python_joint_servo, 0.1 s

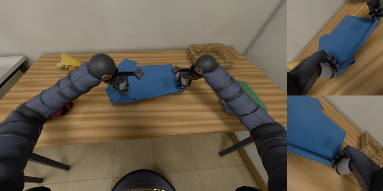R joints 47 38 -39 107 41 -93 38, 560 -202 43, -11 -1 -99, 99 7 -11, 0, tips 15 43 123, 20 56 125, 5 53 124, -12 49 122, -28 52 109. L joints 60 31 -54 122 45 -106 60, 480 91 95, -10 2 -99, -99 12 10, 0, tips 15 -47 121, 24 -52 124, 4 -56 126, -12 -50 122, -27 -52 109. Torso joints 591. Base. Head 0 50. Camera 127 0 498, 64 0 -77, 0 -100 0
right.servo_j([0.815, 0.663, -0.680, 1.875, 0.719, -1.626, 0.661])
right.gripper.move(0.000)
right.move_thumb(0.015, 0.043, 0.123)
right.move_index(0.020, 0.056, 0.125)
right.move_middle(0.005, 0.053, 0.124)
right.move_ring(-0.012, 0.049, 0.122)
right.move_little(-0.028, 0.052, 0.109)
left.servo_j([1.043, 0.537, -0.939, 2.128, 0.790, -1.859, 1.049])
left.gripper.move(0.000)
left.move_thumb(0.015, -0.047, 0.121)
left.move_index(0.024, -0.052, 0.124)
left.move_middle(0.004, -0.056, 0.126)
left.move_ring(-0.012, -0.050, 0.122)
left.move_little(-0.027, -0.052, 0.109)
torso.move(0.591)
base.move(0.000, 0.000, 0.000)
head.move(-0.001, 0.871)

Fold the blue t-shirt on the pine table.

right.servo_j([0.857, 0.635, -0.686, 1.817, 0.741, -1.651, 0.639])
right.move_thumb(0.021, 0.078, 0.102)
right.move_index(0.020, 0.033, 0.115)
right.move_middle(0.005, 0.044, 0.119)
left.servo_j([1.139, 0.540, -0.980, 2.014, 0.866, -1.811, 1.037])
left.move_thumb(0.020, -0.077, 0.102)
left.move_index(0.019, -0.035, 0.115)
left.move_middle(0.005, -0.044, 0.120)
